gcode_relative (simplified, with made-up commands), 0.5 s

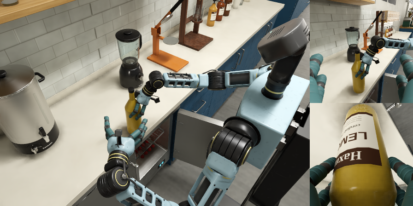R 602 130 1051, 36 42 -83, -76 65 0, 73, tips 19 -42 131, 19 46 131, -19 45 131, -19 -41 131. L 401 359 1289, 59 -80 -7, -81 -59 -4, 112, tips 19 66 131, 19 -66 131, -19 -66 131, -19 66 131. Camera 3 690 1871, 46 -57 -69, -77 -63 0

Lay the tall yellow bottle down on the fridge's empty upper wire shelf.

T1 G91 G1 X-2.9 Y-1.7 Z32.2 A1.1 B2.4 C-3.8 S57.7
T1 M100 (ring) 0.0 -0.3 1.2
T2 G91 G1 X1.0 Y0.0 Z-0.3
